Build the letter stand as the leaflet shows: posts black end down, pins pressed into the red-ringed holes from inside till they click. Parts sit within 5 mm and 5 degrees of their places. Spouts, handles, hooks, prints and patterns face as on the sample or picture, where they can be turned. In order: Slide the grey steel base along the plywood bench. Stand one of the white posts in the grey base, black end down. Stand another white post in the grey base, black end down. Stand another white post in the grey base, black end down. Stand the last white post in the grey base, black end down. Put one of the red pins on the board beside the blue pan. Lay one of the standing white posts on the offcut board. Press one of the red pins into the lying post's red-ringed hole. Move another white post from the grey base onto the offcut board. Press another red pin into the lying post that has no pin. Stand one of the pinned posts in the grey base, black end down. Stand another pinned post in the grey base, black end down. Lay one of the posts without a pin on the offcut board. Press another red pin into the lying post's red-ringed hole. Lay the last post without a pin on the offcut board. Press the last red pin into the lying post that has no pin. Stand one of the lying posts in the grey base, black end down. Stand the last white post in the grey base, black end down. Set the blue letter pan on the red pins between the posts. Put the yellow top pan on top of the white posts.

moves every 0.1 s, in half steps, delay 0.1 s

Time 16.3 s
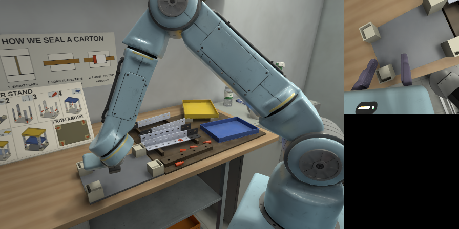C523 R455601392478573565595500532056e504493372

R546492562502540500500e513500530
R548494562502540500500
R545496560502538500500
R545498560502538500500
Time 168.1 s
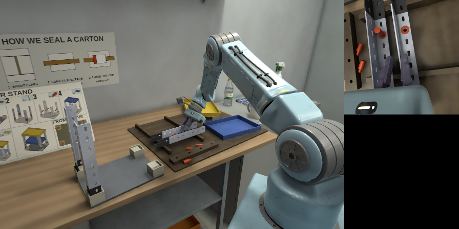C523 R511609471443571460442499581019e543518432

R492460489510492501500
R491462479514486502500
R491470465520480501500
R493482453526476500500
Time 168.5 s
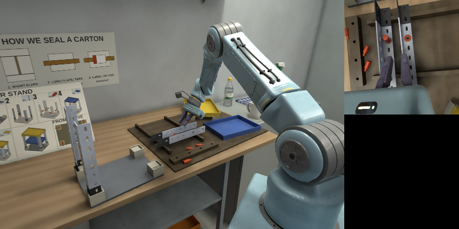C523 R509601468445574462436491576019e543511428

R496490444526474498500
R499494441526472496500
R501496441524470496500
R503500439523470495500
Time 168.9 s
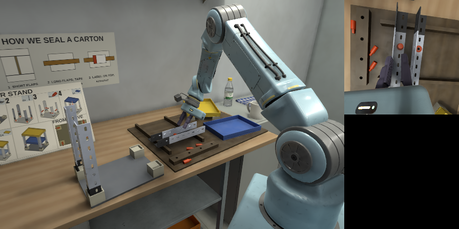C523 R508599456453582467422479559019e540499419

R505502439523470493500
R503502441521470493500
R504504443519470493500
R506506445519468493500
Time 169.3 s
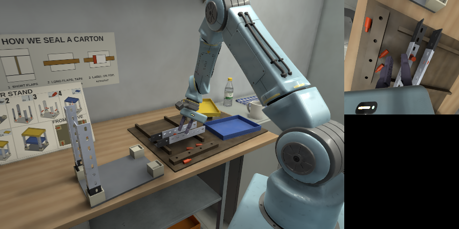C523 R509600443464589472410475536019e538491410

R504506447519468491500
R505508451519468491500
R503508455519468491500
R504508457517468491500
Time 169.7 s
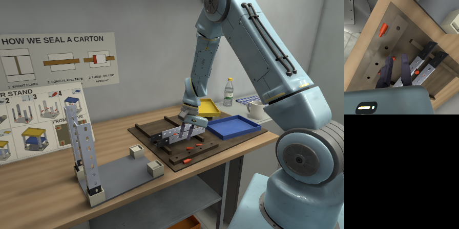C523 R510601432475594478403477509019e536485401

R502508459517468491500
R502508461517466491500
R503508465515466492500
R502508469515466492500
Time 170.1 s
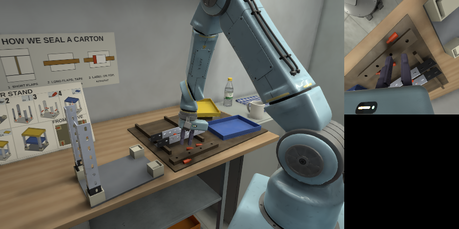C523 R511603423486598485403483482019e533482395

R502508473515468492500
R500508476515466492500
R499510480513466492500
R500512484511468492500
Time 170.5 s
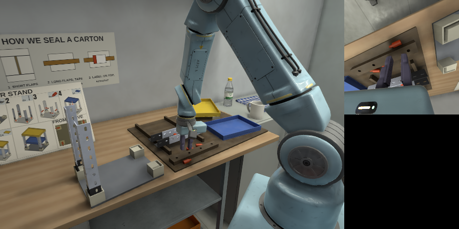C523 R511605417495600494411492456019e530481389

R498518488509474495500
R499524490507480495500
R499524494506488497500
R500520498
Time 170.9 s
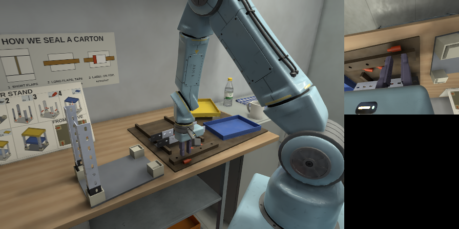C523 R511610415499600500420500440019e524483387

R502510500500498500500
hold
hold
R498508500500500500526
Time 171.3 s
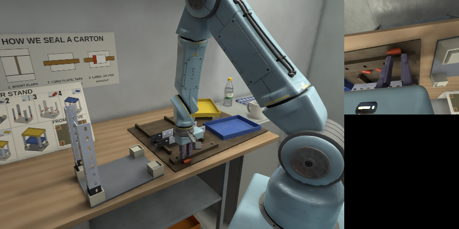C523 R511611415499600500421500439019e524484388

R498518500
R500528500
R502532502500498500500
R502526502
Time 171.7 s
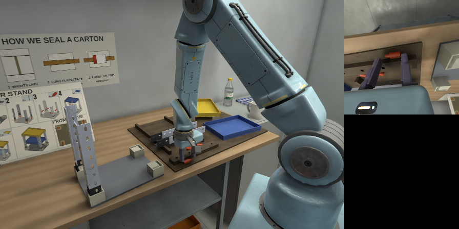C523 R511616415499600500421500438045e522488392

R500516502
R500506502
R500502500
hold
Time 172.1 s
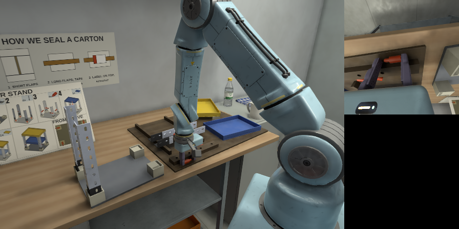C523 R511618415499600500421500438045e522489394

hold
R500500500500500500460
R500500500500500500460
R500500500500500500460
R500500500500500500464
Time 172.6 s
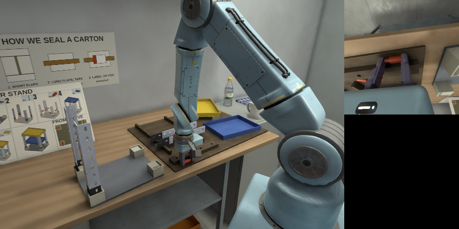C523 R511618415499600500421500438035e522489394

hold
hold
hold
hold
R500488500
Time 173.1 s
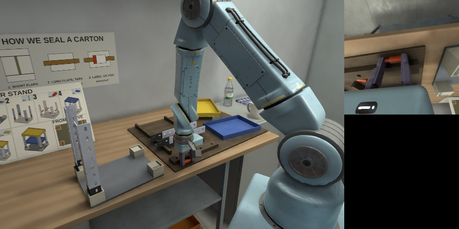C523 R511618415499600500421500438035e522489394

R503476504
R512466510498492498500
R519462521495484497500
R527468532492476497500
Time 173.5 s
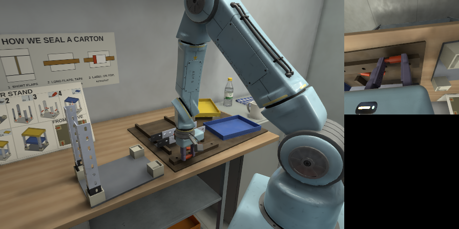C523 R513612418501600499425500434035e525485391

R536478539490468498500e533492521
R539482545490464499500e536498527
R537484543490464501500
R537486543492464501500
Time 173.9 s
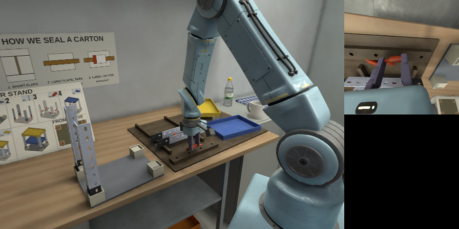C523 R521607427503600491445494417035e533484397

R536490541494464501500
R534494539496462503500
R534498541499464504500
R534500541499464504500
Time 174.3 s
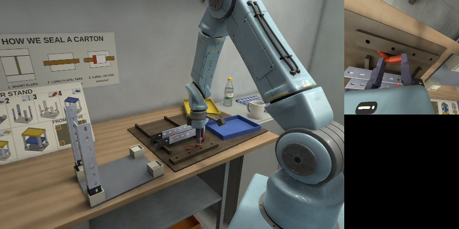C523 R529606435504599489469491405035e541485403

R535502543501462504500
R535506545503462506500
R535510545505464505500
R535514547507466505500
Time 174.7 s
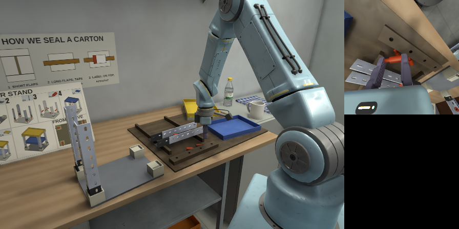C523 R536607444503600491494492401035e547486408

R534518550509464505500
R536524551509466505500
R534528550509468505500
R526534539509476505500
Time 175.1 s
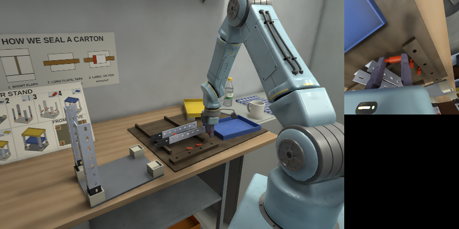C523 R543611455502600498521498402035e555490415

R516538526507486503500
R508528511502494502500
R503516504500498500500
hold
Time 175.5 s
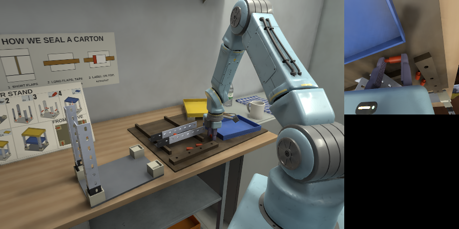C523 R546618460500600501530501405035e559496422

hold
R500500500
hold
R500500500500500500510
R500500500500500500509
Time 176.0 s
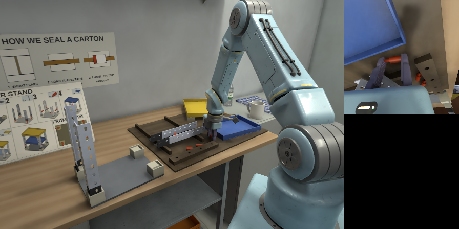C523 R546618460500600501530501405035e559496422

hold
hold
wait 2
R500496498
R502492498
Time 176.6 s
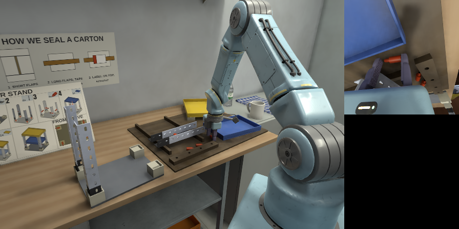C523 R546618460500600501530501405044e559496422

R503484495502496500500
R505478495504492497500
R505476495505484495500
R508476499509478493500
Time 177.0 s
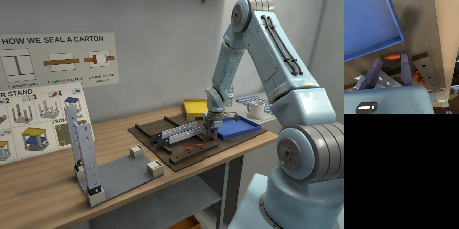C523 R547614459501600503535503406044e558492418

R510484501511472490500
R508490501513468490500
R508496501515468490500
R508496501515468490500
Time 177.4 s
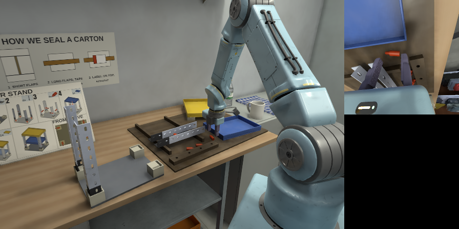C523 R549611459506599511552507415044e556490415

R508494501515466490500
R506492501515466492500
R506494501515468492500
R506494501515468492500
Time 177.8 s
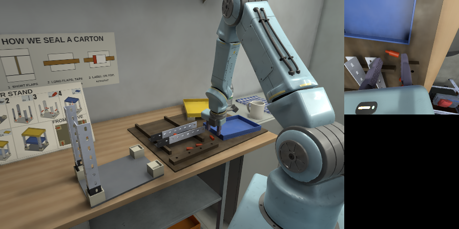C523 R550610459508596526574512434044e547488410

R504494501515468492500
R504494501515468492500
R502494502515468492500
R502494502517468491500e451510483
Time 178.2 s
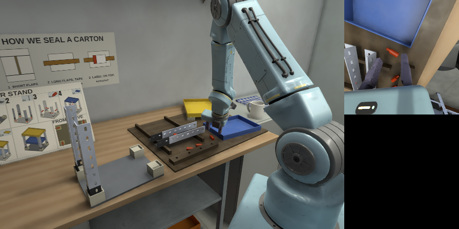C523 R551609459506593536587513452044e540488406

R502494502517468493500
R500494502517468493500
R500494502517468493500
R499494504519468493500
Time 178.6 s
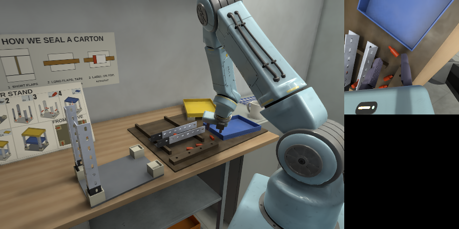C523 R551607459499586550597512480044e529491403

R499494504519470495500
R496494503521470495500
R497494505521472495500
R495494505523472495500
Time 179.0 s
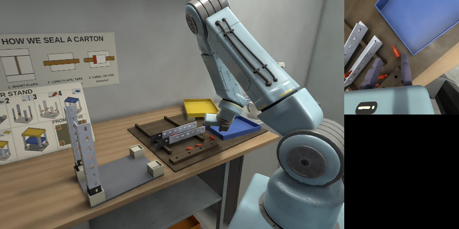C523 R551606460490578562599509505044e523496404

R491496507523472495500
R489500508523474495500
R489510508520480497500
R491518505516486498500
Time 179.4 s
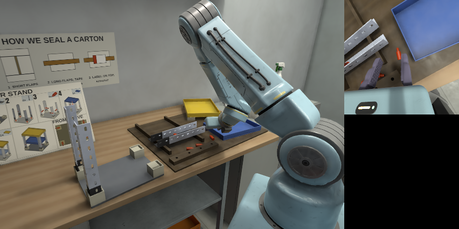C523 R549605461480567571597503525044e519503408

R493520505510492499500
R496516503
R498510500502498500500
hold
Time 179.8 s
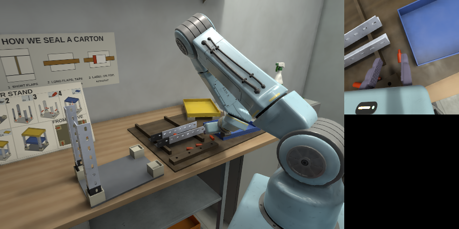C523 R548609462476563574595500530044e518508411

hold
hold
R500510502500502500480
R500518502500504500500
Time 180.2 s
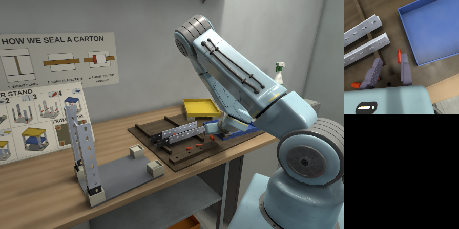C523 R547610462476562575595500530044e517509411

R500528502500504500500
R498532502500504500500
R498526500
R496516499
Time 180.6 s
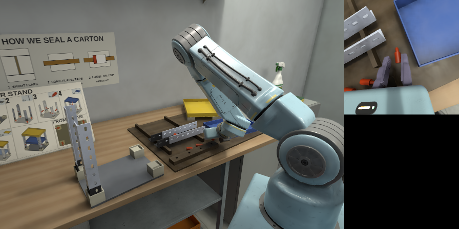C523 R547616463478563575596500528024e516514413

hold
hold
hold
R500500500500500500476
hold
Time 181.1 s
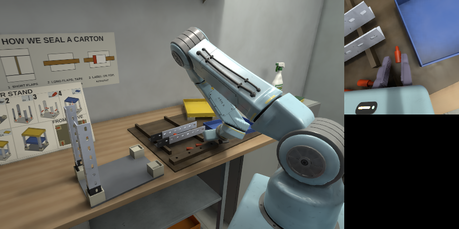C523 R547617463478562575596500528024e515516414

hold
hold
hold
hold
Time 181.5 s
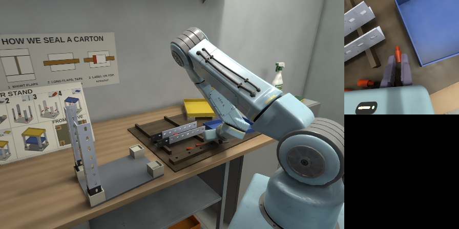C523 R547617463478562575596500528013e515516414

hold
hold
R500492500
R500482500498498500500
R500468500496494503500
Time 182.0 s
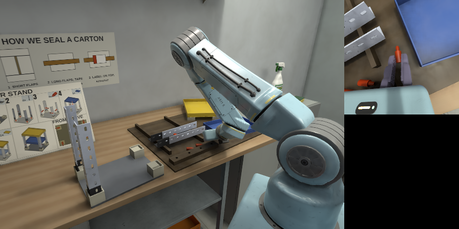C523 R547616463478562575596500528012e515516414

R498458500495490505500
R494450499489482508500
R492450499483476511500
R490454499479474511500
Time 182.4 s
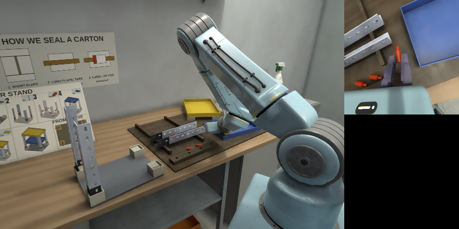C523 R546608462470565570593505535012e521505411

R486460498477472509500
R482464499475472506500
R480470499472474502500
R478474499469476498500
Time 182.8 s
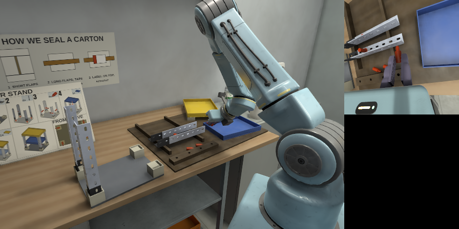C523 R543599462453573550584518552012e532493408

R476476502469478496500
R472482502469480493500
R468484501468480491500
R466488501468482487500
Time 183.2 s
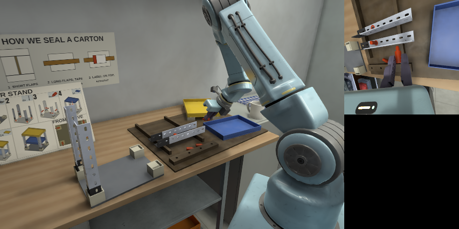C523 R537593462450584521575529560012e535489405

R464492503467484485500
R458496504469486482500
R454498505469486480500
R451500507470488478500e457540510
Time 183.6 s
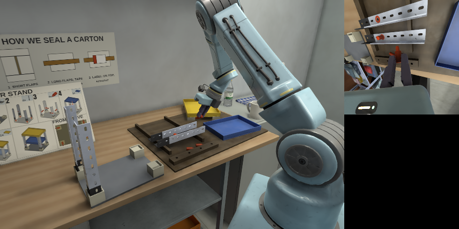C523 R530591463458591498571534561012e530492405

R449504508472488476500
R445508508474490474500
R441510511476492473500
R437514511476492471500
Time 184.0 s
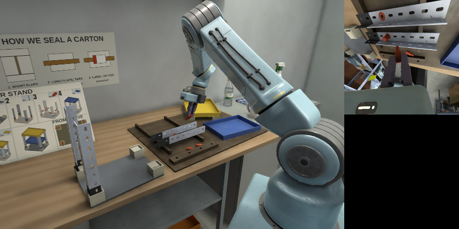C523 R519592465477594475572534560012e522501408

R437516509477494469500
R441516509481494468500
R447512508483496466500
R454508505485498466500
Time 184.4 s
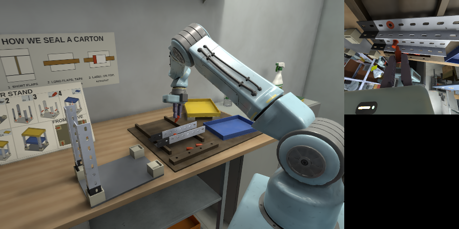C523 R505595467504590457576525560012e514520415

R464506501487498466500
R475502498491500465500
R485502496493500467500
R495510495496500474500
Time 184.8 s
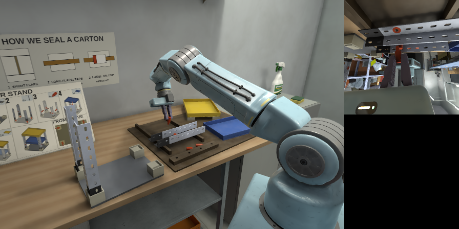C523 R498596468525583451580511559012e512530419

R499524496497502482500
R499534496499502490500
R502538498
R500530500
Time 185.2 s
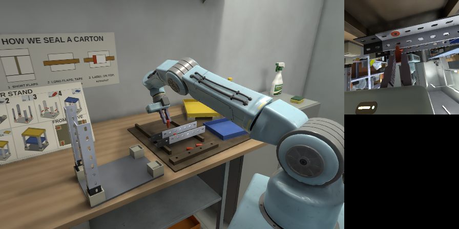C523 R497600467536578449581500558012e511539421

R500518500500500500500
R500508500
hold
hold
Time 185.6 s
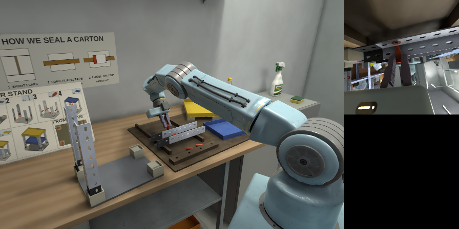C523 R497605467537578449581500558012e510542421

R498502500
R498506500502500498500
R498510502
R498512500502500498500
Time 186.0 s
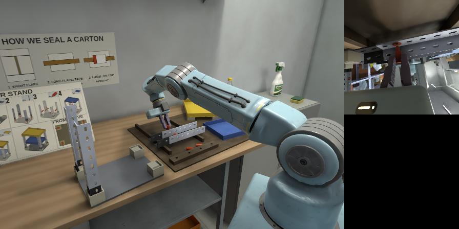C523 R497606467537578449581499558012e510543421

R500510500
R500510500
R500512500
R500514500
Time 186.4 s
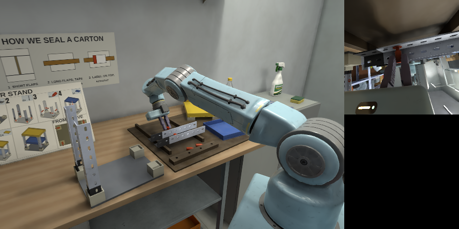C523 R497607467538578450581498558012e510544421

R500514500
R500516500
hold
hold
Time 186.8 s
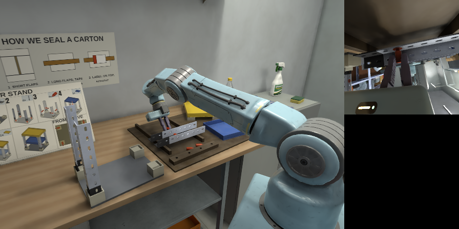C523 R497608467538577449581498558012e510545422

R500512500
R500514500
R500518498
R500522498
R502526498
R502528498
R502532498
R502534498
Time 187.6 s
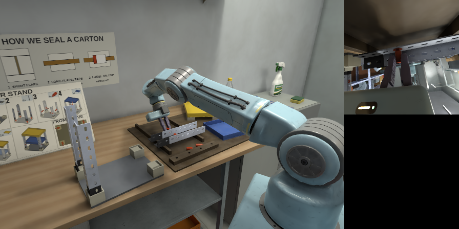C523 R497609467538578449581499558012e510546422

R501536496
hold
R502530498
R502528498
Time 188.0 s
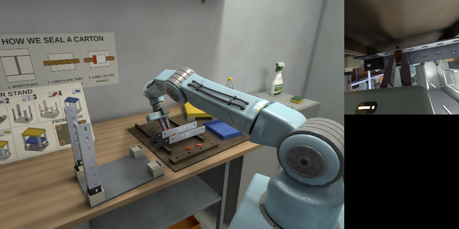C523 R497610467538578449581499558012e509546422

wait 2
R502524498
R502520498
R500514498
R500506500500500500500
